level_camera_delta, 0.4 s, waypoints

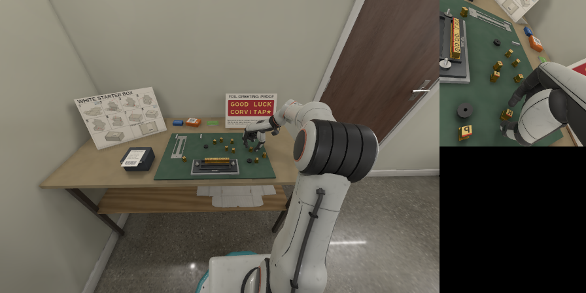R 183 543 645, -2 100 2, -80 -3 60, 18, tips 21 39 177, 23 94 178, 7 62 106, -14 57 93, -31 55 85. Base. Head -3 40. Camera 590, 0 64 77, 100 0 0

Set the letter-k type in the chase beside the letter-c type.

R500502500500500500495t500506500i501495500m499500500r500500499l500500500 B500500500
